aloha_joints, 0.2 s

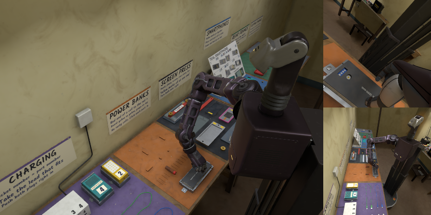R joints 54 59 -119 102 -82 48 62, 194 -235 888, 0 0 -100, -85 52 0, 25, tips 12 13 105, 12 66 106, 6 37 63, -8 34 55, -18 33 49. Torso joints 882. Base. Camera 276 568 1885, 10 -78 -62, -99 -15 2
[0.947, 1.024, -2.077, 1.776, -1.428, 0.833, 1.079, 0.32, 0.012, 0.013, 0.105, 0.012, 0.066, 0.106, 0.006, 0.037, 0.063, -0.008, 0.034, 0.055, -0.018, 0.033, 0.049, 0.882, 0.000, 0.000, 0.000]

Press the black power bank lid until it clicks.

[0.964, 1.044, -2.078, 1.808, -1.442, 0.843, 1.094, 0.43, 0.012, 0.003, 0.105, 0.012, 0.076, 0.106, 0.006, 0.036, 0.062, -0.008, 0.034, 0.055, -0.018, 0.033, 0.049, 0.882, 0.000, 0.000, 0.000]
